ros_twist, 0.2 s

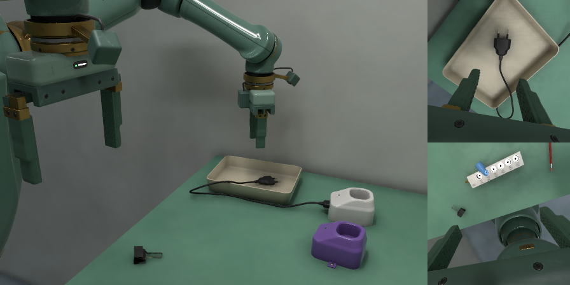R 408 57 280, 0 0 -100, 0 -100 0, 110. L 390 587 124, 1 1 -100, 63 -77 0, 52. Camera 785 -249 475, -49 79 -37, 85 53 1

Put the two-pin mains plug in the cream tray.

right_twist: {linear: {x: 0.000, y: 0.000, z: 0.000}, angular: {x: 0.00, y: 0.00, z: 0.00}}
right_gripper: {position: 0.110}
left_twist: {linear: {x: -0.050, y: -0.037, z: 0.088}, angular: {x: 0.00, y: 0.00, z: 0.00}}
left_gripper: {position: 0.052}
